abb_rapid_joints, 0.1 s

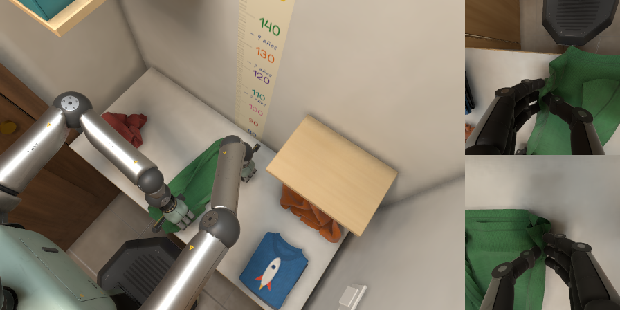R joints 88 1 -127 44 -59 20 -129, 683 -101 32, 6 -2 -100, 1 -100 2, 3, tips 0 -11 145, 23 10 146, 0 10 147, -23 9 147. L joints 88 15 -108 112 -58 -10 93, 396 -53 74, 0 -27 -96, 0 96 -27, 2, tips 0 8 143, 23 -6 145, 0 -11 147, -23 -7 145. Torso joints 745. Base. Camera 371 -287 1176, 28 21 -94, 62 -78 1
T_ROB_R: MoveAbsJ [88.1,0.6,-126.7,44.1,-59.4,20.4,-129.4], vmax, fine, tool0;
T_ROB_R: g_MoveTo 3.0;
T_ROB_R: Set_thumb [0.0,-11.2,144.5];
T_ROB_R: Set_index [23.0,9.7,146.4];
T_ROB_R: Set_middle [0.0,9.5,146.9];
T_ROB_R: Set_ring [-23.0,9.2,146.7];
T_ROB_L: MoveAbsJ [87.9,15.3,-107.9,111.9,-58.0,-10.0,93.0], vmax, fine, tool0;
T_ROB_L: g_MoveTo 1.6;
T_ROB_L: Set_thumb [0.0,8.3,142.6];
T_ROB_L: Set_index [23.0,-5.7,144.6];
T_ROB_L: Set_middle [0.0,-11.0,146.6];
T_ROB_L: Set_ring [-23.0,-6.8,145.2];
Set_torso [745.1];
Set_base [0.0,0.0,0.0];

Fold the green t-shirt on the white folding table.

T_ROB_R: MoveAbsJ [87.9,0.2,-126.9,43.5,-59.4,20.7,-129.5], vmax, fine, tool0;
T_ROB_R: g_MoveTo 2.3;
T_ROB_R: Set_thumb [0.0,-10.7,144.2];
T_ROB_R: Set_index [23.0,9.5,146.4];
T_ROB_R: Set_middle [0.0,8.7,146.6];
T_ROB_R: Set_ring [-23.0,8.7,146.3];
T_ROB_L: MoveAbsJ [86.3,20.5,-108.4,114.3,-54.3,-11.5,88.8], vmax, fine, tool0;
T_ROB_L: g_MoveTo 0.4;
T_ROB_L: Set_thumb [0.0,3.7,140.6];
T_ROB_L: Set_index [23.0,-5.2,144.3];
T_ROB_L: Set_middle [0.0,-4.9,144.4];
T_ROB_L: Set_ring [-23.0,-6.3,145.4];
Set_base [-0.1,0.0,0.0];
